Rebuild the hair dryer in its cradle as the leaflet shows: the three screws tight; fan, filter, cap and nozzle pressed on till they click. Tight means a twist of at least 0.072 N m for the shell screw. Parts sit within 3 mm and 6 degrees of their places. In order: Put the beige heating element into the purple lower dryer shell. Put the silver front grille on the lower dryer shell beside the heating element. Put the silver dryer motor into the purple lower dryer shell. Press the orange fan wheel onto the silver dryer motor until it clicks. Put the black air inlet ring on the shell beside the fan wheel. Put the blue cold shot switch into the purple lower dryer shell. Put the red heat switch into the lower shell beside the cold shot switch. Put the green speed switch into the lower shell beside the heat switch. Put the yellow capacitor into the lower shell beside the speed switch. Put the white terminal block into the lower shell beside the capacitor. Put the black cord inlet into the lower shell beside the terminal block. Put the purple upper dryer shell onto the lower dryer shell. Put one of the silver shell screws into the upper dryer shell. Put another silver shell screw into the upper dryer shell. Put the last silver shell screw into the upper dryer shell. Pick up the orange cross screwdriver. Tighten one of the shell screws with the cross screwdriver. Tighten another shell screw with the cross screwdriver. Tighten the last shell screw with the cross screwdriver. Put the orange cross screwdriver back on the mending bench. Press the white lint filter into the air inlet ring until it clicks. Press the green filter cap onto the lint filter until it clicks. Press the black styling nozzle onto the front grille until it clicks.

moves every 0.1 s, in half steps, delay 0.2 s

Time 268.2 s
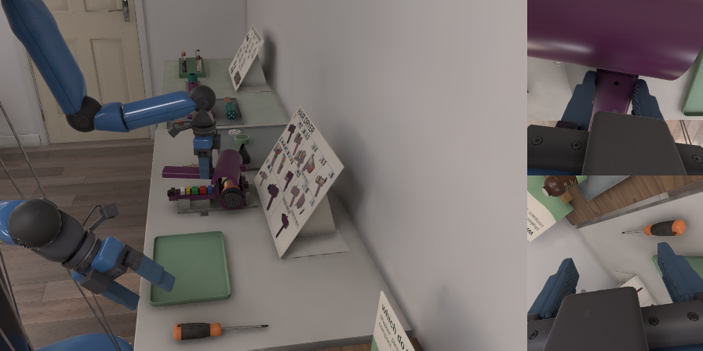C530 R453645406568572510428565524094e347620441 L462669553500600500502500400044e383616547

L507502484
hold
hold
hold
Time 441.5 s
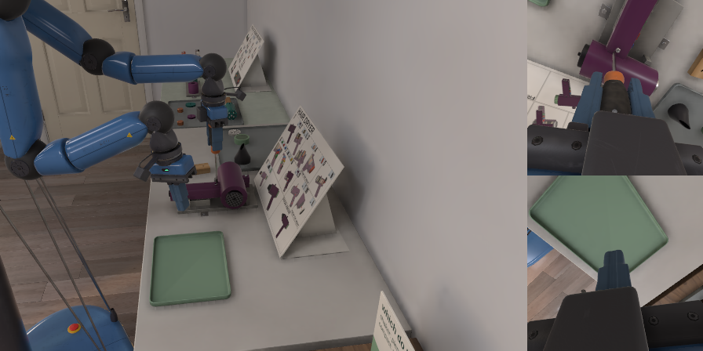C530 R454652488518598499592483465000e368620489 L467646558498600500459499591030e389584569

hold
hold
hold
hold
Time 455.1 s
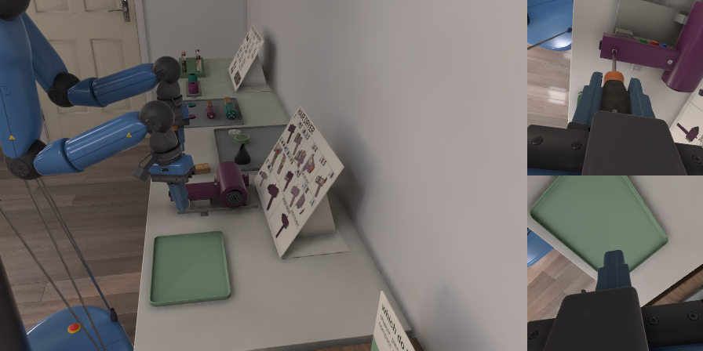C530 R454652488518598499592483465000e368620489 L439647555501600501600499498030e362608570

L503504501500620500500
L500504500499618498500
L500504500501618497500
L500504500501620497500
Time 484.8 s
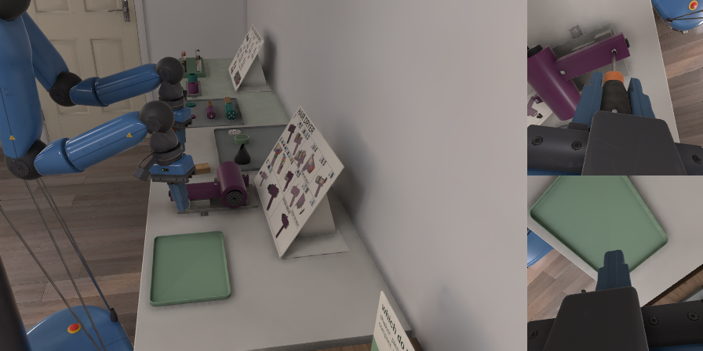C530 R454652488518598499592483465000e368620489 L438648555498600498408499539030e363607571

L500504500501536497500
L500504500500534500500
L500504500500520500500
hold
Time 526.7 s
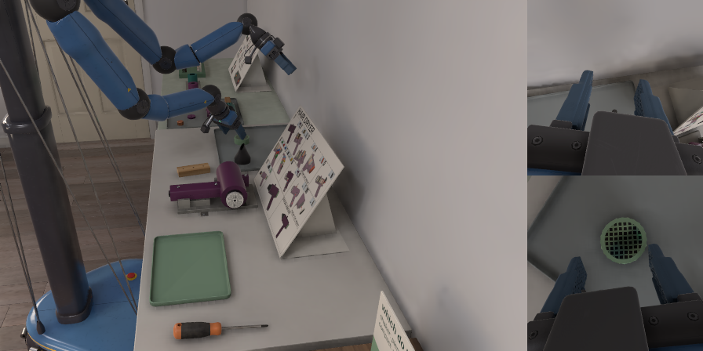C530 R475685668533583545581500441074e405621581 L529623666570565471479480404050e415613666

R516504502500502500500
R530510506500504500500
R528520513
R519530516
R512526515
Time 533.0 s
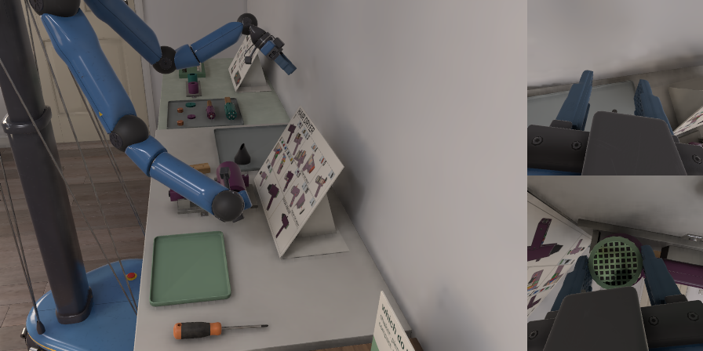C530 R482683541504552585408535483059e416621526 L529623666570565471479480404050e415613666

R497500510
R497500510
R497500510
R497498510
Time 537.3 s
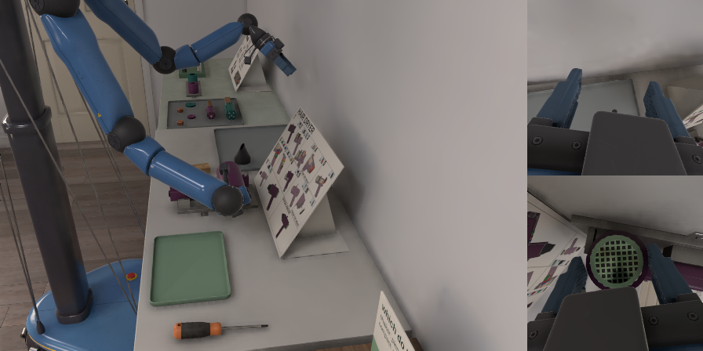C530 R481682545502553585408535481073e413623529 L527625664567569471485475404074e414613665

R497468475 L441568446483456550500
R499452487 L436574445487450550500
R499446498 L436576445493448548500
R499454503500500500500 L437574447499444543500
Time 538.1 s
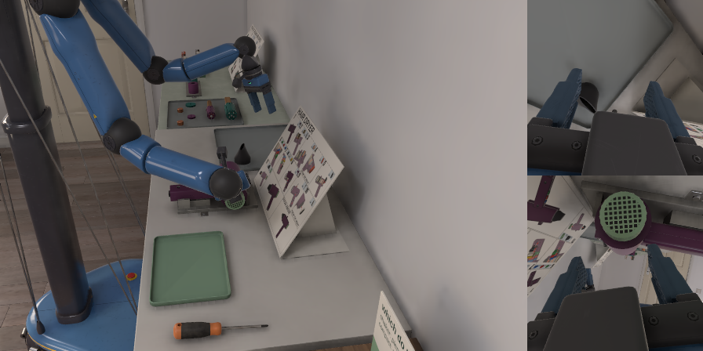C530 R481668540503554584408535481073e410624529 L501656641525597499570481431074e409618649

L440566450523440515500
L443562453524442508500
L453552462524452501500
L466538472518466497500
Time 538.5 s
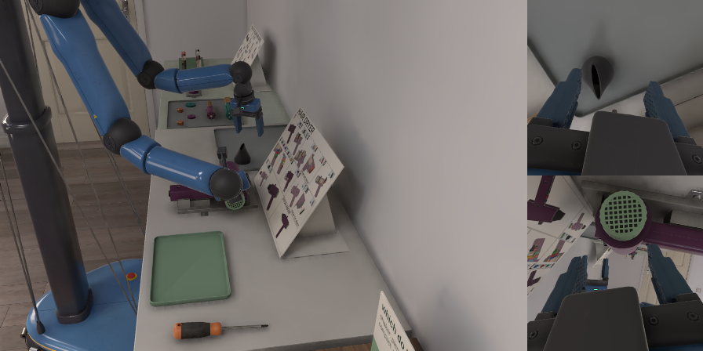C530 R481668540503553585408535481073e411624529 L488671630509597523595499469074e406618639

L481520484510480498500
L492508495504492499500
hold
L500500500500500500500
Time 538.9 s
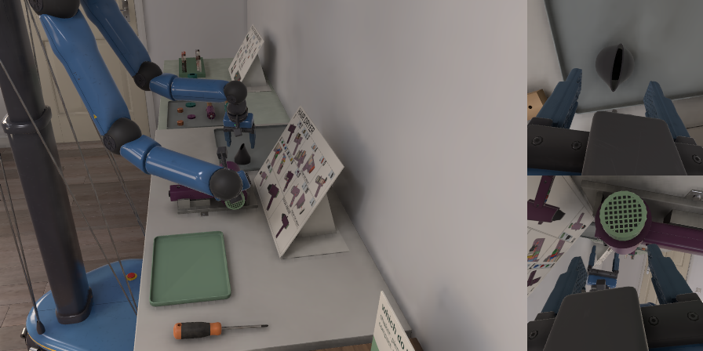C530 R481668540503553585408535481073e411624529 L483677626505594534599500486074e405618635

hold
hold
hold
hold
L500500500
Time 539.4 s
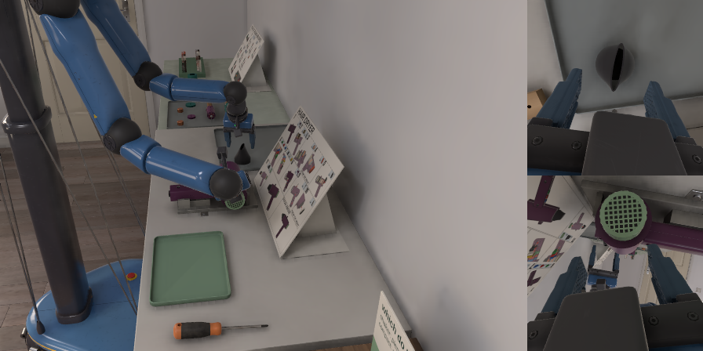C530 R481668540503553585408535481073e411624529 L483677626505594534599500486074e406618635

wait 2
L501520508
L501540515
L503550518
L505550518
L503540514
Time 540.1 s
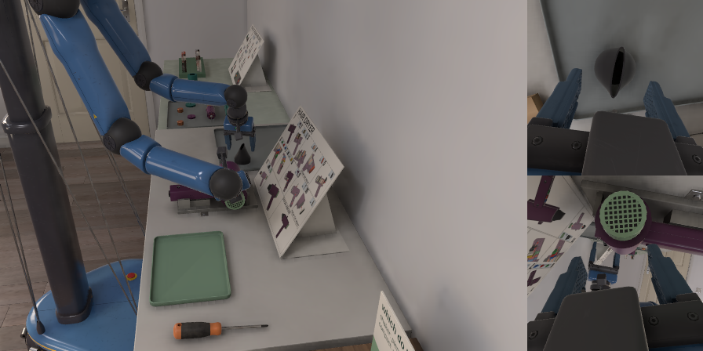C530 R481668540503553585408535481073e411624529 L483683628505594534599500486074e406618636

L502530512
L502524510500500500500
L498518507
L499510503
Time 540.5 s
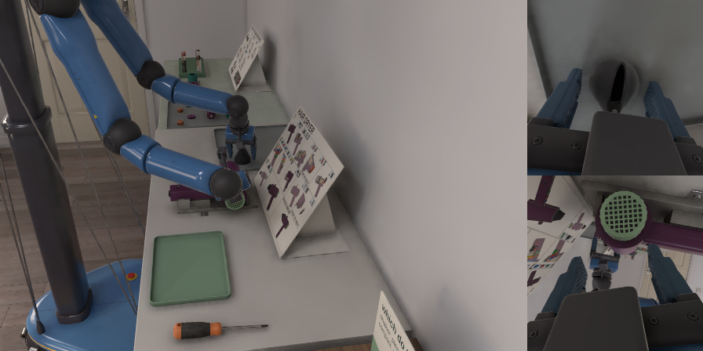C530 R481668540503553585408535481073e411624529 L484691631505594534599500486074e408616637

hold
hold
hold
L500500500500500500460
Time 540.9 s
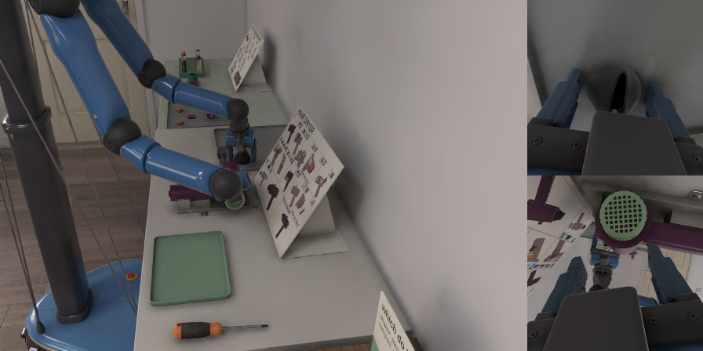C530 R481668540503553585408535481073e411624529 L484693632505594534599500486074e408616637

L500500500500500500460
L500498500500500500460
hold
L498500501500500500460
L498500501500500500490
L498488501498500501490
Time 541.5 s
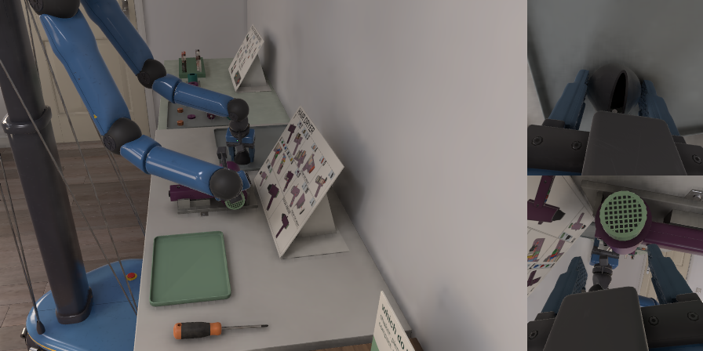C530 R481668540503553585408535481073e411624529 L484693632505594534599500486059e408616637

L499468498498500501490
L496458489487500505500
L486460473466500511500
L479472463448498516500
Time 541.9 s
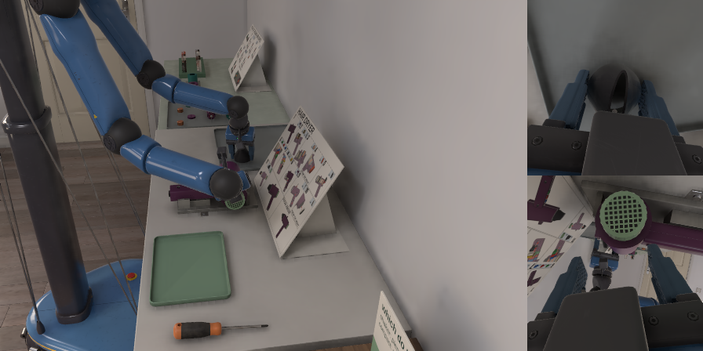C530 R481668540503553585408535481073e411624529 L484689631504595532599500486059e407618638

L477484457440498517500
L480490454436496512500
L480490452435492508500
L480488452434490506500
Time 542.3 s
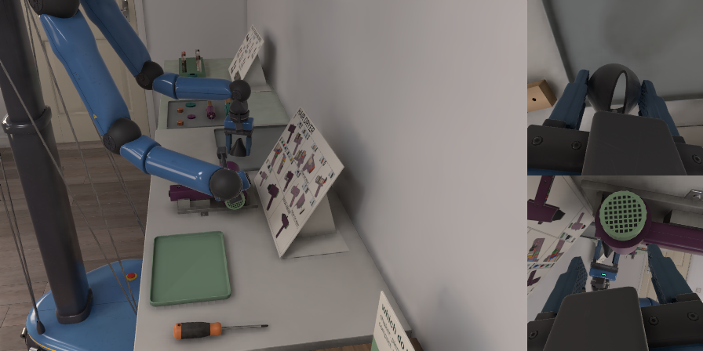C530 R481668540503553585408535481073e411624528 L479684623494600494599505485059e404620645

L481484451433486504500
L482484453434484502500
L484484457435482499500
L486484458437478497500
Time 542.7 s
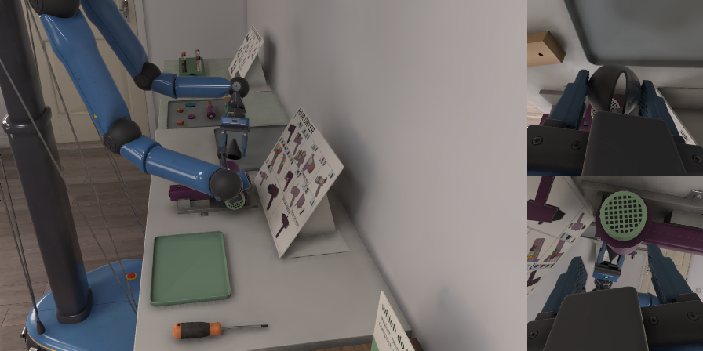C530 R481668540503553585408535481073e411624529 L475681612493585447600503492059e399624651

L489484459440474495500
L490490463446476493500
L491502465455478494500
L496516472468482495500
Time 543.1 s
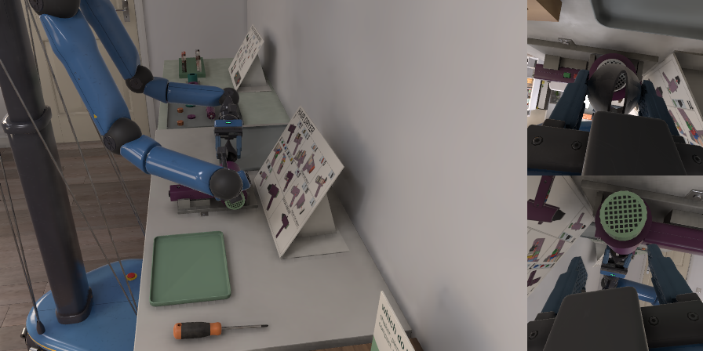C530 R481668540503553585408535481073e411624529 L473678603507552415600499508059e390627654

L500528478484492498500
L501528487496498500500
hold
hold
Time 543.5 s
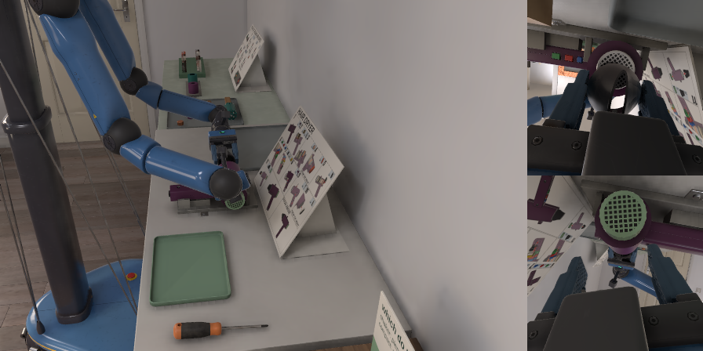C530 R481668540503553585408535481073e411624529 L472682597517534408598499518059e390627653

hold
L498500501
hold
hold
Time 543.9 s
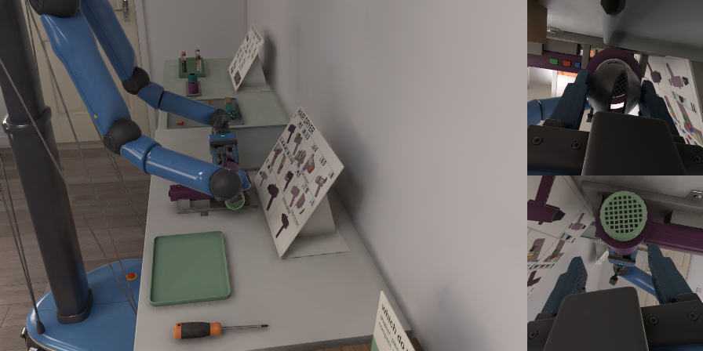C530 R481668540503553585408535481073e411624529 L472683597517534408598499518059e390627653

hold
hold
hold
hold
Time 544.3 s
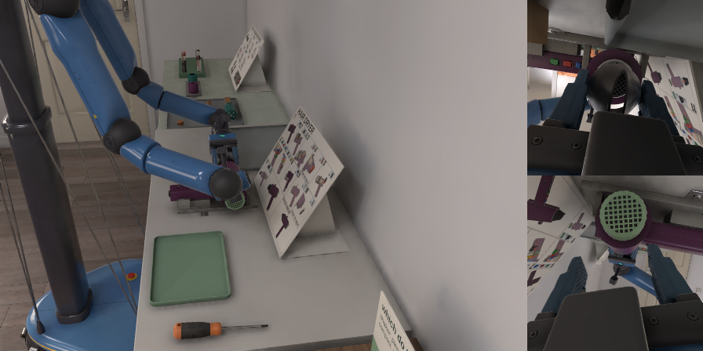C530 R481668540503553585408535481073e411624529 L472683597517535408598499518059e390627653

hold
hold
hold
hold
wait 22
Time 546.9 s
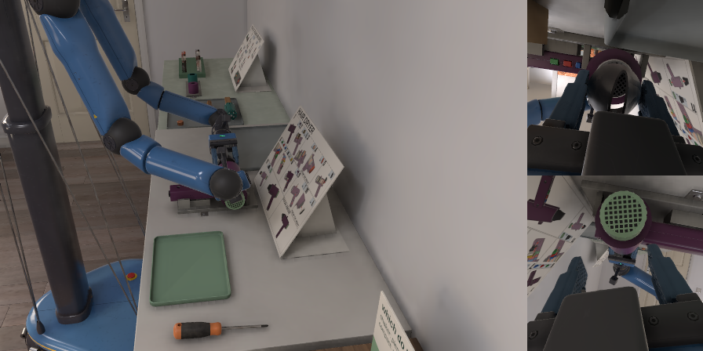C530 R481668540503553585408535481073e411624529 L472683597517535408598499518059e390627653

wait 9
L500502496
L502504493
L502504493
L502504493
L501504491
L501504491500502500500
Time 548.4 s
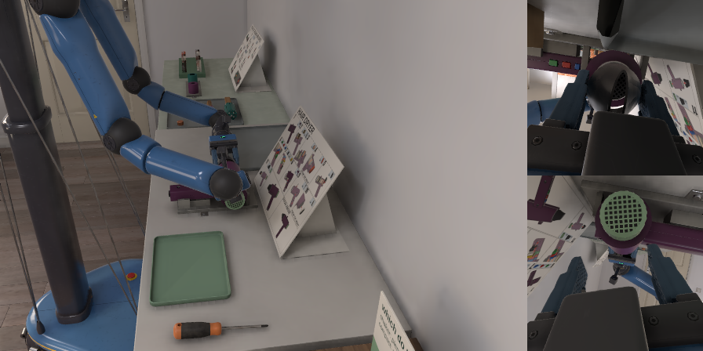C530 R481668540503553585408535481073e411624529 L472684596517534408598499518059e391627652

L502504493
L502502493
L501500491
L501500491
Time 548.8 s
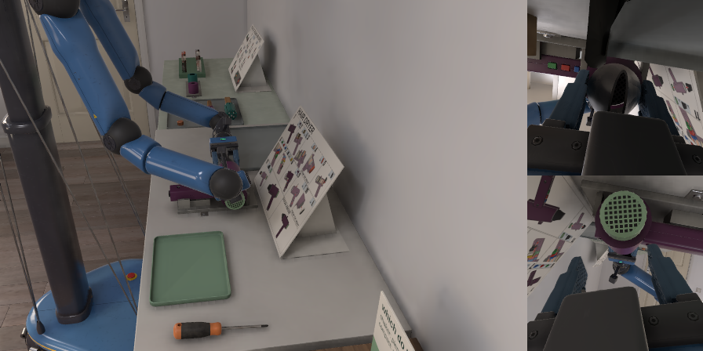C530 R481668540503553585408535481073e411624529 L473685594517534408599499517059e393626652

L501500491
L501500491
L501500491
L502500489
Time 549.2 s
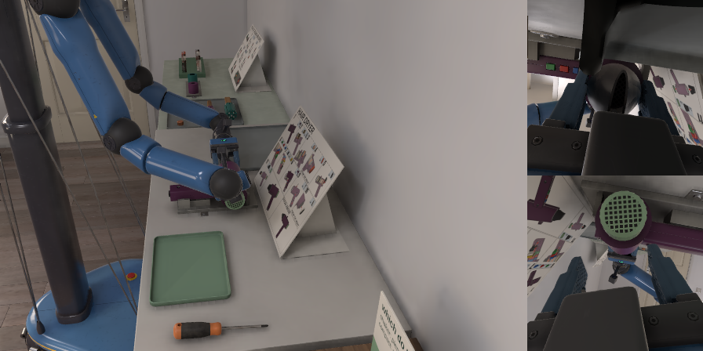C530 R481668540503553585408535481073e411624529 L473685592517534408599499517059e393626651

L502500489
L500500489
L500500489501504502500
L500500489
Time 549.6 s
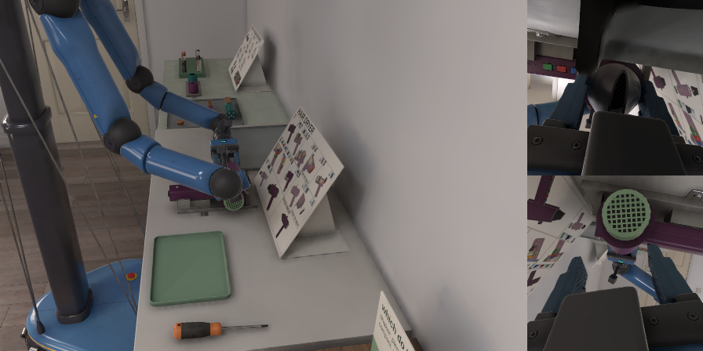C530 R481668540503553585408535481073e411624529 L474685590517534408598499517059e394626650

L498500490500504500500
L500500489502504499500
L499500487502504499500
L501500485
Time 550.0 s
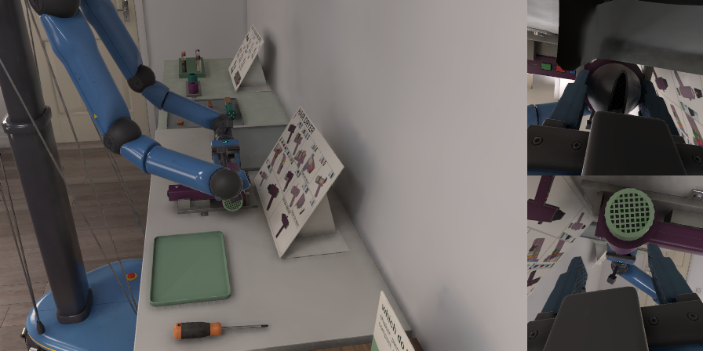C530 R481668541503553584408535481073e411624529 L474685589515534407599499515059e396625650

L500500483
L500500483
L500500483
L501500480
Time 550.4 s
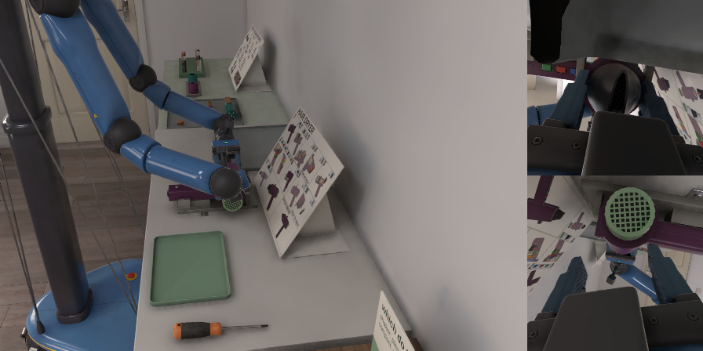C530 R481668541503553584408535481073e411624529 L474685588514535407599499514059e397624650

L500500478
L501500476500500500500
R500500494 L501500474
L502500471
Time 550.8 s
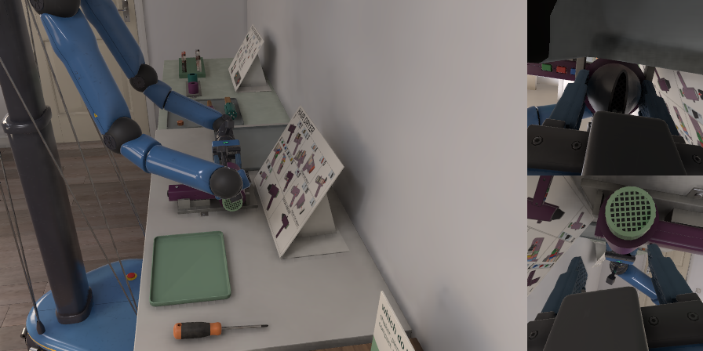C530 R481668541503554584408535481073e411624529 L474685587513535407599499513059e398624649

L500500468
L498500494
hold
hold
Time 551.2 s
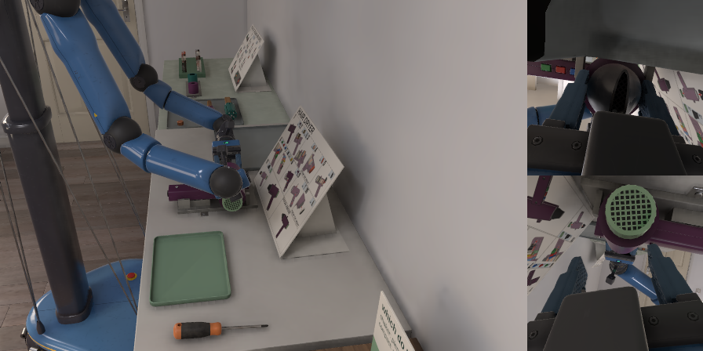C530 R481668541503554584408535481073e411624529 L474685587513535407599499514059e398624649

hold
hold
hold
L497500493
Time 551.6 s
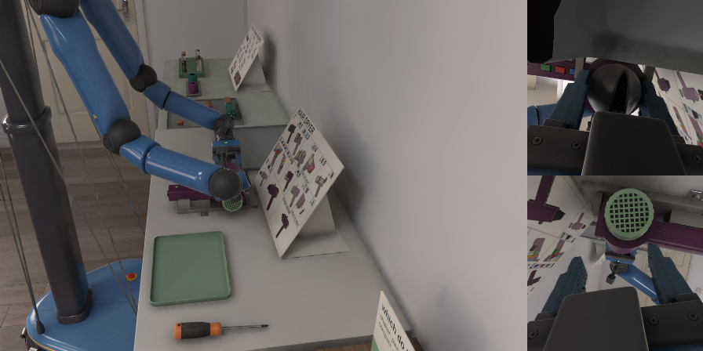C530 R481668540503553584408535481073e411624528 L474685587513535407599499514059e398624649

L499500496
L497500499
L498500501
hold
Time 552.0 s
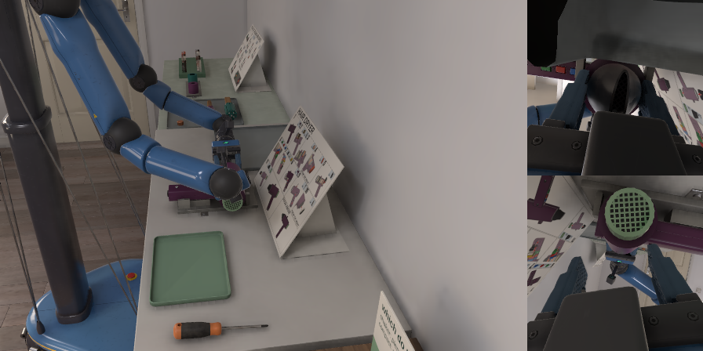C530 R481668540503553585408535481073e411624528 L474685587514535407599499514059e397624649

hold
R500500500500500500521 L497500499500500500514
hold
hold
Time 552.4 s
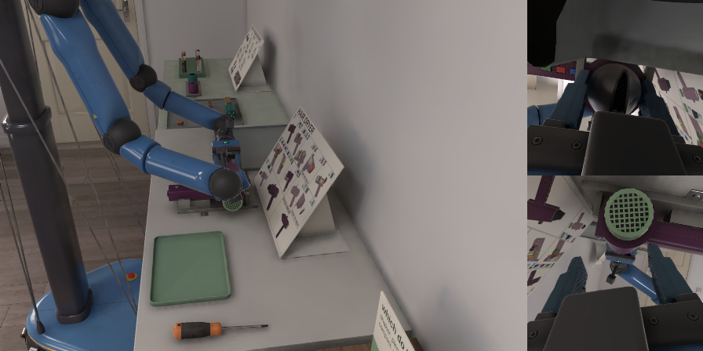C530 R481668540503553585408535481073e411624528 L474685588513535407599499514059e397624650

hold
hold
hold
R497498499499502498500 L501498504
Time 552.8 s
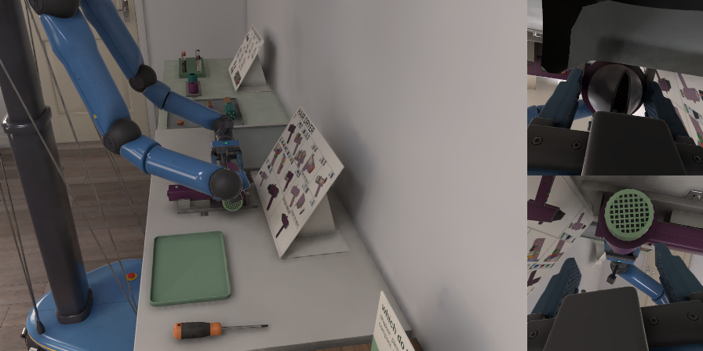C530 R481668540503553585408535481094e411624528 L474685587513535407599499514073e397624650

R489492483495508493500 L499494515
R479484463491516486500 L497488527
R468476446486524480500 L493486533
R463470437484528476500 L491486533
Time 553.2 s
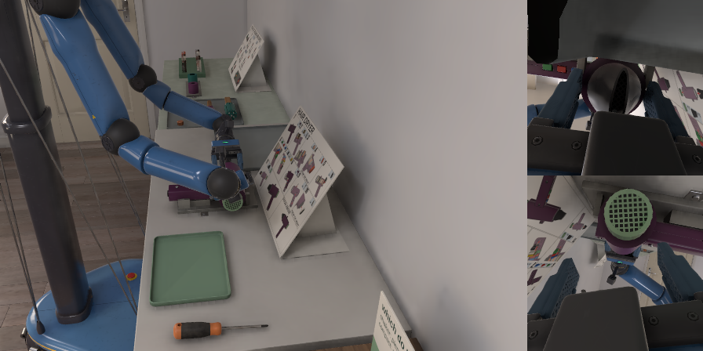C530 R480667537508555583409538484094e405626530 L474684590513535407599499514073e396625651

R469474448488524479500 L494484534
R479484463491516486500 L495480532
R493494481495508493500 L498462522
L499446515
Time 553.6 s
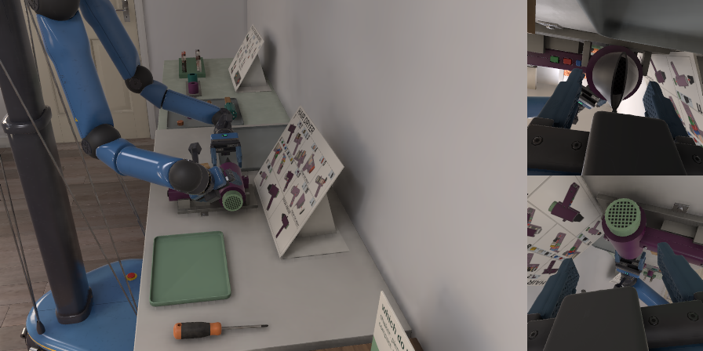C530 R473662525532560573414551496094e393630534 L472680597514535407599499514073e391627653

R500500500 L489450534499492498500
L480462559500484496500
R498498501 L471478575500478496500
L472490577500478494500
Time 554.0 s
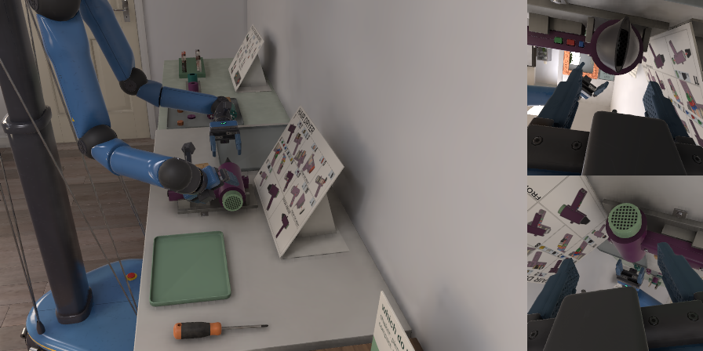C530 R473661524535560572415552497094e392631534 L471671604518535408598498518073e381630655

L479498562500482496500
L486500542499488498500
L495500521499494498500
L500500506
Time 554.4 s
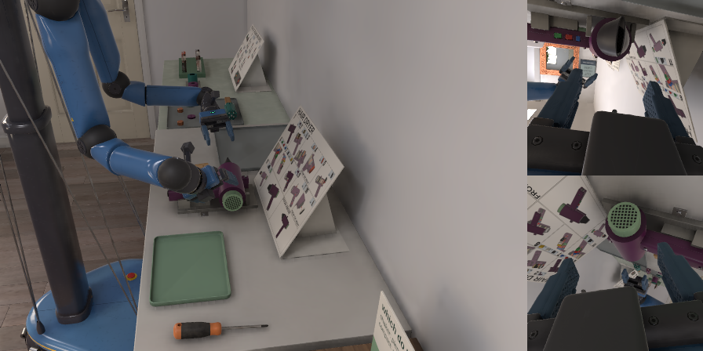C530 R472661524535560572415552497094e392630534 L465668619532535412594494532073e369632656

hold
hold
hold
hold
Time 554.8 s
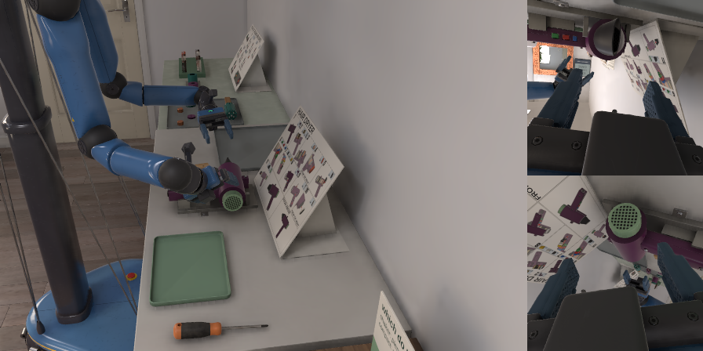C530 R473661524535560572415552497094e392630534 L465668621534534412594494534073e369632656

hold
R501500502 L499500503
hold
hold
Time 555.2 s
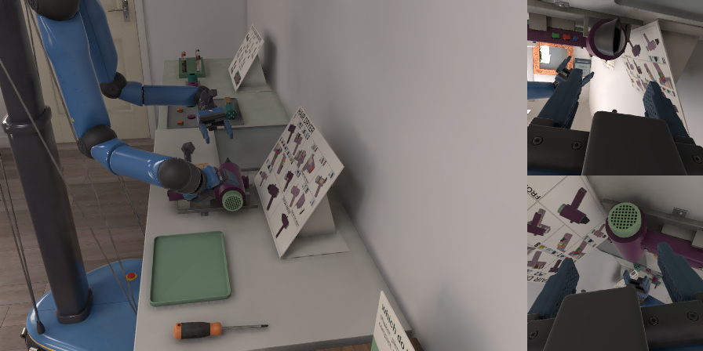C530 R473661524535560572415552497094e392630534 L465668621534534412594494534073e368632656

hold
L500500500
hold
hold
